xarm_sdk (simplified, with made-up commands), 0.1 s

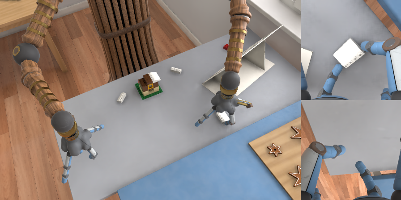R 719 -508 123, 0 0 -100, 79 61 0, 41, tips 0 -31 179, 144 0 159, 0 30 178, -146 0 158. L 794 188 25, 0 0 -100, 100 -5 0, 69, tips 0 45 179, 145 0 158, 0 -45 179, -146 0 157. Base. Camera 1342 -357 1197, -56 18 -81, 42 90 -9
right.set_servo_cartesian([718.5, -508.3, 123.4, -179.9, -0.1, 127.6])
right.set_gripper_position(178)
right.move_thumb(0.0, -30.6, 179.1)
right.move_index(144.4, 0.0, 159.1)
right.move_middle(0.2, 29.9, 178.4)
right.move_ring(-145.8, 0.0, 157.8)
left.set_servo_cartesian([794.1, 188.0, 25.2, 179.9, -0.1, 86.9])
left.set_gripper_position(302)
left.move_thumb(0.0, 44.5, 178.6)
left.move_index(145.5, -0.2, 158.0)
left.move_middle(0.5, -44.5, 178.8)
left.move_ring(-146.1, 0.0, 157.5)
base.move(0.0, 0.0, 0.0)

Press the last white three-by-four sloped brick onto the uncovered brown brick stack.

right.set_servo_cartesian([718.6, -508.2, 123.4, -179.9, -0.1, 127.6])
right.move_index(146.9, 0.0, 157.3)
right.move_middle(0.2, 29.5, 178.4)
right.move_ring(-145.5, 0.0, 158.0)
left.set_servo_cartesian([794.4, 187.6, 25.3, 179.9, -0.1, 86.9])
left.set_gripper_position(268)
left.move_thumb(0.0, 40.5, 178.6)
left.move_index(145.0, -0.2, 158.5)
left.move_middle(0.4, -39.5, 178.8)
left.move_ring(-146.1, 0.0, 157.6)
base.move(0.1, 0.0, 0.0)
